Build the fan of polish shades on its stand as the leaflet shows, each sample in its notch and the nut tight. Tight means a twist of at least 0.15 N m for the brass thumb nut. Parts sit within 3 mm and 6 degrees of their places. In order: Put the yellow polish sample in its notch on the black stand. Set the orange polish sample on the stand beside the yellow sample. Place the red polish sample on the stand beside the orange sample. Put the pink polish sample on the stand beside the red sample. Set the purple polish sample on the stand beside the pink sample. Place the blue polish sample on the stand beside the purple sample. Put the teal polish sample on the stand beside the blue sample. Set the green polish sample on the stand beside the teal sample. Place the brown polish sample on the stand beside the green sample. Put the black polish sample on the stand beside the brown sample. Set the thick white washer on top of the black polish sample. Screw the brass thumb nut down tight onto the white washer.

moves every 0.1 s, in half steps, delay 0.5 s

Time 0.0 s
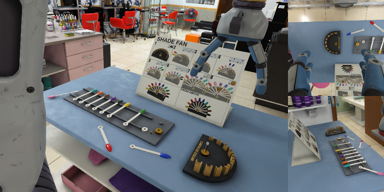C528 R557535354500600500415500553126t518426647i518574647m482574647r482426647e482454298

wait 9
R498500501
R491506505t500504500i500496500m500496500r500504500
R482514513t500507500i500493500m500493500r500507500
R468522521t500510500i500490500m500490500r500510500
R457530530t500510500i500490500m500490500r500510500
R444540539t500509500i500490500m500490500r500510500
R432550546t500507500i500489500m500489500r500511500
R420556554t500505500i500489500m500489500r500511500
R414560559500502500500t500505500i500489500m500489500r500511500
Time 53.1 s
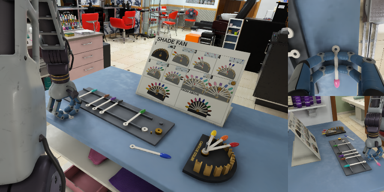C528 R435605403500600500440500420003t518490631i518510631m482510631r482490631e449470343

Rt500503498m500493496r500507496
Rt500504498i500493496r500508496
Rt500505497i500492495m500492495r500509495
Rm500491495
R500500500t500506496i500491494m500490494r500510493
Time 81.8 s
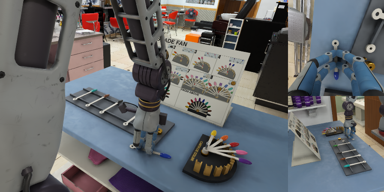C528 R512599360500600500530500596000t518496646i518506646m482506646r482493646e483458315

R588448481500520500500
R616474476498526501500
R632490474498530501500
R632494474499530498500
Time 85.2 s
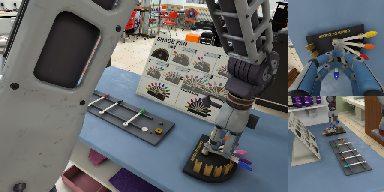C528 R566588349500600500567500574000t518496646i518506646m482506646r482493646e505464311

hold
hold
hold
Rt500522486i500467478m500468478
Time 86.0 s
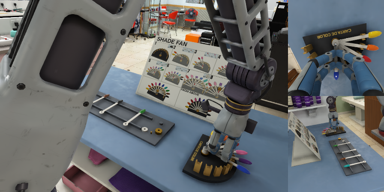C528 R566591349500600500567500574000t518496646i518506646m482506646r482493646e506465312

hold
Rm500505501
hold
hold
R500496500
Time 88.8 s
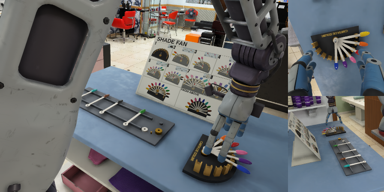C528 R566579349500600500567500574126t518428647i518572648m482572648r482428648e501461308

R485502510500494500500t500511500i500494500m500493500r500507500
R468502521500488500500t500511499i500491499m500490499r500509499
R453502531500482500500t500509499i500490499m500490499r500510499
R438504541500476500500t500506499i500489499m500490499r500510499
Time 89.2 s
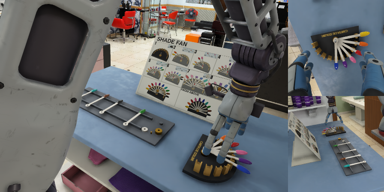C528 R566579349500600500567500574126t518425647i518573647m482574647r482426647e501461308

R424506550500470500500t500505500i500489500m500490500r500510500
R409508560498464501500t500505500i500489500m500490500r500510500
R397508567500460500500t500506500i500489500m500489500r500511500
R393508571501458502500t500507500i500489498m500488498r500512498
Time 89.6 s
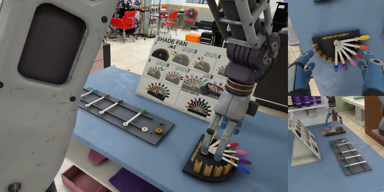C528 R561580352500600500562500578112t518437647i518565647m482565647r482435647e498460309

R390506571501458502500t500507500i500488494m500488494r500512494
R390508574501458502500t500508500i500488489m500488489r500512489
R390508574501458502500t500508498i500489487m500489487r500511487
R391508572500456503500t500508494i500490490m500490490r500510490
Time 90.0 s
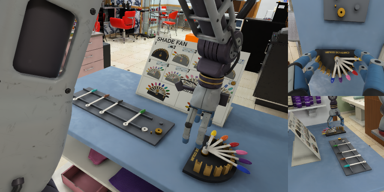C528 R545581363500600499542501591091t518444647i518552646m482553647r482447647e490459313

R391508572501456502500t500508490i500490494m500490494r500510494
R390508574501458502500t500509488i500490498m500490498r500510498
R390508574501458502500t500510490i500490499m500490499r500510499
R391508572501456502500t500510494i500490500m500490500r500510500
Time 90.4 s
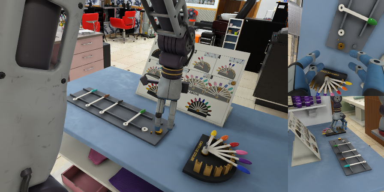C528 R522583378501600500513500599067t518454646i518536638m482537639r482463639e482459318

R391508572501456502500t500508497i500495500m500495500r500505500
R390508574500458500500t500506499i500495500m500495500r500505500
R390508574500458500500t500505500i500496500m500496500r500504500
R392508574501458502500t500506500i500497500
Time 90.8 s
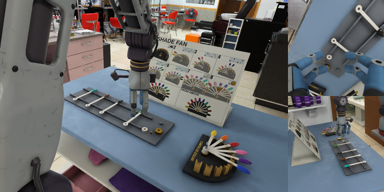C528 R499584394501600499482501598043t518465635i518525631m482525631r482475631e475461326

R392508574500458503500t500506500
R396508569500460503500t500506500
R403508562501462502500t500505500
R420510554501468502500t500501499i500497499m500497499r500503499
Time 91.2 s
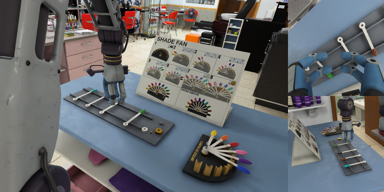C528 R475586409501600499453501588026t518475631i518517630m482517631r482483631e467465336

R435514544501474502500t500503498i500493497m500493497r500507497
R455520530501482502500t500501500i500499500m500500499r500500499
R474522516501490502500t500502501i500502501m500502501r500498501
R491518508
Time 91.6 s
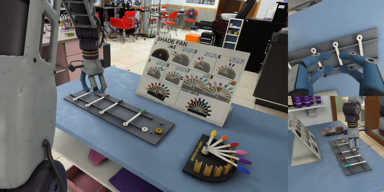C528 R453588423501600499429501570016t518482631i518515630m482515631r482485631e458472347

R498510501r500498501
R500502500500500500500
hold
R500500500
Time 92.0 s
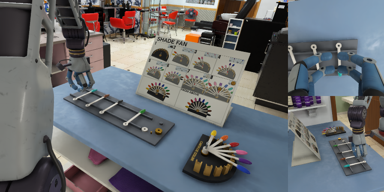C528 R441591432500600500418501557010t518485630i518511629m482511629r482489629e453477353

R501506502
R503514503
R503522503500498500500
R501524502
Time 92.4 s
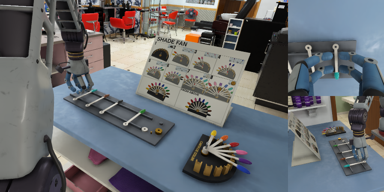C528 R440593432500600500417500556012t518486631i518514630m482514631r482486631e452478354

R501524502
R500522500
R500518500
R500510500
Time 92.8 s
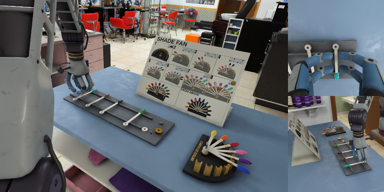C528 R441595432500600500417500556012t518486631i518514630m482514631r482486631e452479355

R500506500
hold
hold
hold
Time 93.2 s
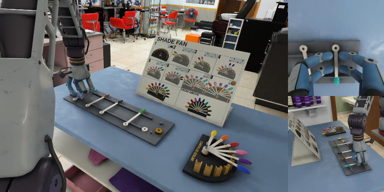C528 R441599433500600500417500556012t518486631i518514630m482514631r482486631e452481357

Rt500504500i500497500m500496500r500504500
Rt500505500i500495500m500495500r500505500
Rt500505500m500495500r500505500
Rt500504501i500495501m500495500r500505500
Rt500499500i500499500m500499499r500501499
Rt500502498i500495497m500494496r500506496
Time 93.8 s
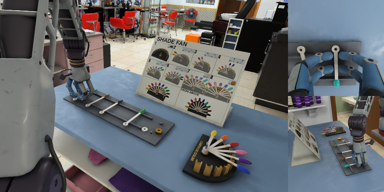C528 R441600433500600500417500556012t518486630i518514630m482514631r482486631e452481357

hold
Rm500495497r500505497
Rt500503498i500495497m500494497r500506497
Ri500494497
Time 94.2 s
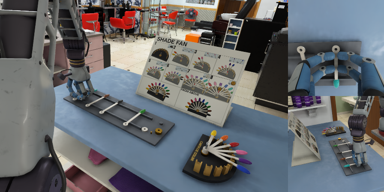C528 R441600433500600500417500556004t518491631i518510631m482510632r482490631e452481357

Rt500504498i500493496m500492496r500508496
R502500499t500504497m500492495
R502496499t500505497i500492495m500491495r500509495
R500490500t500505496i500491494m500490494r500510494
R498482501
R500466500t500506496i500489493m500488493r500512493
R503448497500502500500
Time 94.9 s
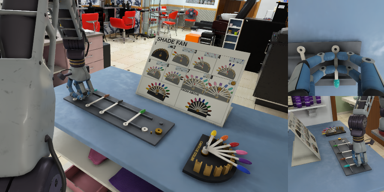C528 R441600433500600500417500556003t518490630i518510630m482510631r482490630e452481357

R521442485500510500500t500508495i500488492m500487492r500513492
R551450465500526500500
R582466445500540500500i500486491m500486491r500515491
R601482431500548500500t500509494m500485490r500515490
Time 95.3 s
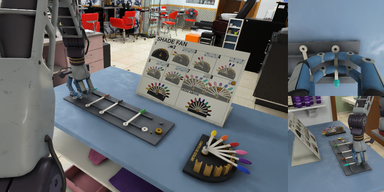C528 R441596433500600500417500556003t518490630i518510630m482510630r482490630e452479356

R611494423500554500500i500485490m500484490r500516490
R614498421499556498500
R614498421499556498500t500511493i500483489m500483489r500518489
R614498421499554498500i500483488m500482488r500518488
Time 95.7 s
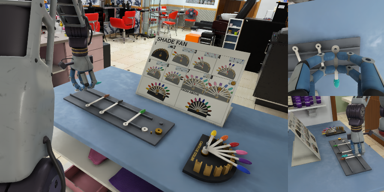C528 R450586426500600500427500569003t518490630i518510630m482510630r482490630e458472347

R614496421500554500500t500512492i500482487m500481487r500519487
R612498422500556500500
R612498422499556498500t500512491i500480486m500480486r500520486
R612498422499556498500t500513491i500480485m500479485r500521485
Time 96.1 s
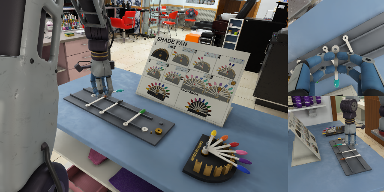C528 R474585410500600500460500591003t518490630i518510630m482510630r482490631e468464335

R614496421499554498500
R614498421499554498500
R615498422499556498500
R615496422499556498500
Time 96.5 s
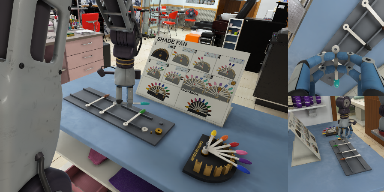C528 R498585393499600500499500600003t518490630i518510630m482510631r482490631e476460325

R615498422497554500500
R613498424497554500500
R610498426499554498500
R603498430497550497500
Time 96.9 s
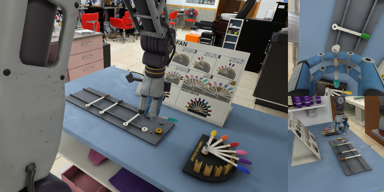C528 R521584377499600501538500592003t518490630i518510630m482510630r482490631e483458316

R589500439497542497500
R574506451499534498500
R553512466499524498500
R529520481499514498500
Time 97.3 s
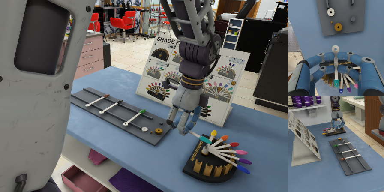C528 R545584360499600500571501570003t518490630i518510630m482510631r482490631e492459311

R512518493499506498500
hold
hold
R500500500
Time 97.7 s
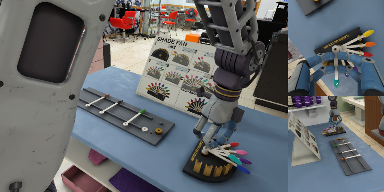C528 R560585350499600500587501550003t518490630i518510630m482510631r482490631e500461309

hold
R500502500
R500506500
R498510501
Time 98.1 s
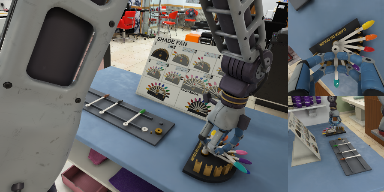C528 R562587349500600500588500547003t518490630i518510630m482510631r482490631e502462310

R498508501
R500506500
R500506500
R500506500
R500506500
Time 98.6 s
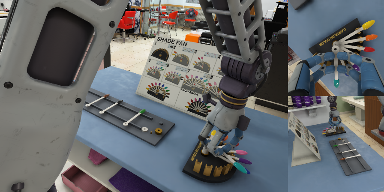C528 R562588349500600500588500547003t518490630i518510630m482510631r482490631e502462310

R500508500
R500510500
R500510500
R500510500
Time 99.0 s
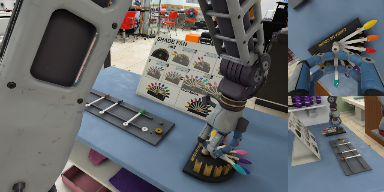C528 R562590349500600499588500547003t518490630i518510630m482510631r482490631e503463311

R500512500
R500512500
R500512500
R500512500
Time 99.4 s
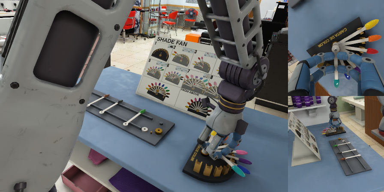C528 R562591349500600499588500547003t518490630i518510630m482510631r482490631e504463312

R500510500
R500506500
hold
hold
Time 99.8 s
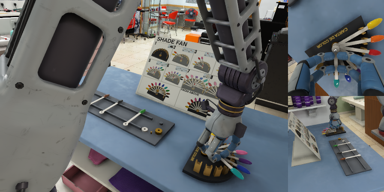C528 R562594349500600499588500547003t518490630i518510630m482510631r482490631e505464312

hold
Rt500507496i500489493m500489494r500512493
Rt500501500i500499500m500499500r500501500
Rt500499500i500501500m500501500r500499500
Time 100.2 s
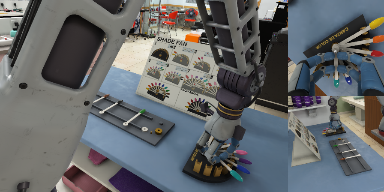C528 R562595349500600499588500547003t518490630i518510630m482510630r482490631e506465313

hold
Rt500498500i500502500m500502500r500498500
Rt500497500i500503500m500503500r500497500
Rt500496500i500504500m500504500r500496500
hold
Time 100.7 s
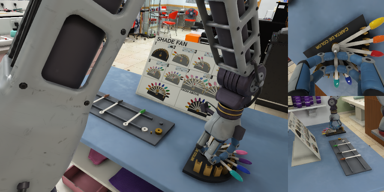C528 R562595349500600499588500547003t518490630i518510631m482510631r482490631e506465313

hold
hold
R500496500
R500488500
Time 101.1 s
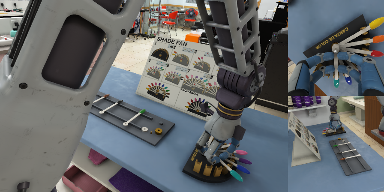C528 R562595349500600499588500547008t518488630i518512630m482512631r482488631e506465313

R500476500
R500462500
R495456504501496502500
R485456510501486502500
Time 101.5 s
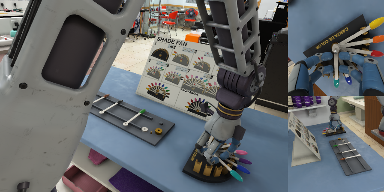C528 R562595349500600499588500547013t518485630i518515630m482514631r482485631e506465313

R467468523500470500500
R447482539500450500500
R427496553500432500500
R415504560500420500500
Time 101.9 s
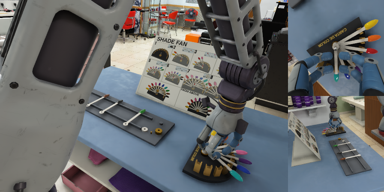C528 R562588349500600500588500548013t518485630i518515630m482514631r482485631e502462310

R407508567500412500500
R404510569501410502500
R404508569501410502500
R406508568501410502500
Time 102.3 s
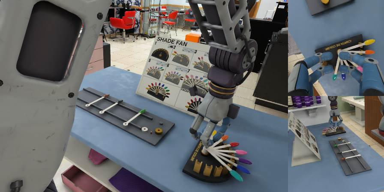C528 R551584356500600500567500574013t518485630i518515630m482514631r482485631e495460311

R406508568501410502500
R406508568501410502500
R410508564500416500500
R419510559500424500500
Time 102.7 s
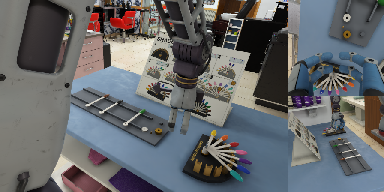C528 R532585371500600500509500600013t518485630i518515630m482514631r482485631e488459315

R432512549501436502500
R445516540501448502500
R462518526501464502500
R479522515500480503500
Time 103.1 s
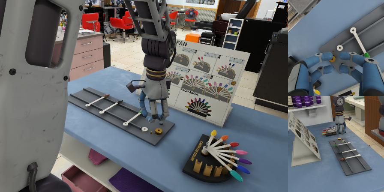C528 R512587385501600500447501585013t518485630i518515630m482514631r482485631e481460322

R493518504501492502500
R498510501500498500500
R500502500
hold
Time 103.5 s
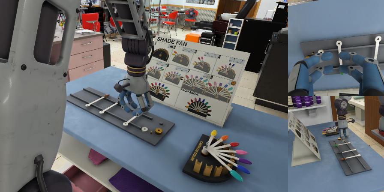C528 R500590393501600500419501558013t518485630i518515630m482514631r482485631e478462328

hold
R500510497
R499520496
R499526498
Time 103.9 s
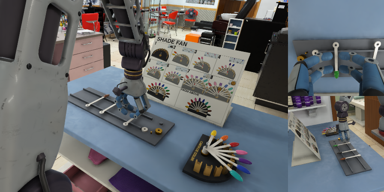C528 R499593394500600500417500555013t518485630i518515630m482514631r482485631e478463330

R500524500
R499524498
R499520498
R500514500
R500508500
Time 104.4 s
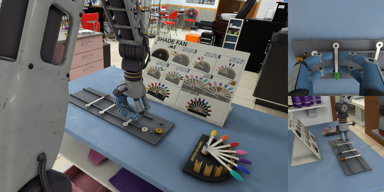C528 R499595393500600500417500555013t518485630i518515630m482514631r482485631e479464332

R500504500
hold
Rt500500501i500500501
hold
